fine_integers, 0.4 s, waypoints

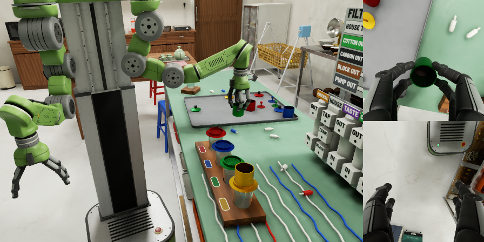R 358 -286 58, 0 0 -100, 0 100 0, 126, tips 18 -74 147, 18 74 147, -18 74 147, -18 -74 147. L 216 548 113, -1 0 -100, 100 -3 -1, 33, tips 19 24 146, 18 -25 146, -18 -24 146, -18 25 146. Base. Camera 1167 -124 579, -84 34 -42, 39 92 -4
35755,-28627,5814,4,-31406,31,12610,1842,-7382,14668,1842,7364,14674,-1842,7364,14674,-1842,-7364,14674,21633,54791,11305,-22442,-21883,67,3279,1894,2377,14571,1842,-2502,14565,-1842,-2436,14574,-1842,2487,14609,0,0,0

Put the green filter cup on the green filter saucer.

35780,-28646,5795,4,-31416,1,12610,1842,-7381,14669,1842,7362,14674,-1842,7362,14674,-1842,-7362,14674,35226,48266,13328,-26338,-17132,44,1781,1840,1124,14164,1842,-613,13958,-1842,-608,13931,-1842,526,13945,6,0,-1
